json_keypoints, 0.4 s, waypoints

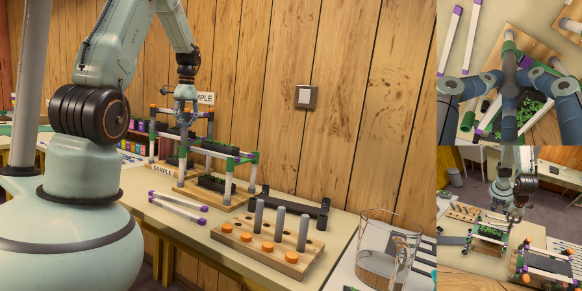R 425 181 274, 0 1 -100, 100 -1 0, 14, tips 0 -15 145, 13 8 146, -13 8 146. Base. Camera -312 -557 401, 78 60 -19, 62 -78 8
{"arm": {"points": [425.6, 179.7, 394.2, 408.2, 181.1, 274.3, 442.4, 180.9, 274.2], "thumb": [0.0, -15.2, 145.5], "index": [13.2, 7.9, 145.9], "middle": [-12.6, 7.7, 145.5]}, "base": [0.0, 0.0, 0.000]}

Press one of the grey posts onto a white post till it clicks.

{"arm": {"points": [425.9, 179.2, 372.2, 409.3, 181.2, 252.3, 441.4, 181.0, 252.2], "thumb": [0.0, 8.2, 131.4], "index": [-16.3, -9.5, 122.6], "middle": [15.7, -9.2, 122.8]}, "base": [-0.1, 0.0, 0.000]}
